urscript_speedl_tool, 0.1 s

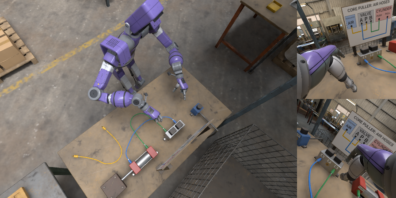R 144 1220 373, 33 91 -24, 74 -41 -53, 29, tips 15 17 124, 15 77 125, 6 44 74, -10 41 66. L 323 1241 581, -10 88 -47, -65 29 70, 72, tips 15 12 123, 15 -105 124, 6 -44 74, -10 -40 66. Base. Camera 1404, 6 92 40, 100 -6 0

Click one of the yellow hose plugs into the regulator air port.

speedl(in_tool([0.000, 0.000, 0.000, 0.00, 0.00, 0.00]), a=5) # right
rq_move(179) # right
set_thumb([0.000, 0.000, 0.000]) # right
set_index([0.000, 0.000, 0.000]) # right
set_middle([0.000, 0.000, 0.000]) # right
set_ring([0.000, 0.000, 0.000]) # right
speedl(in_tool([0.000, 0.000, 0.000, 0.00, 0.00, 0.00]), a=5) # left
rq_move(64) # left
set_thumb([0.000, 0.000, 0.000]) # left
set_index([0.000, 0.000, 0.000]) # left
set_middle([0.000, 0.000, 0.000]) # left
set_ring([0.000, 0.000, 0.000]) # left
set_base([0.015, -0.080, -0.17])
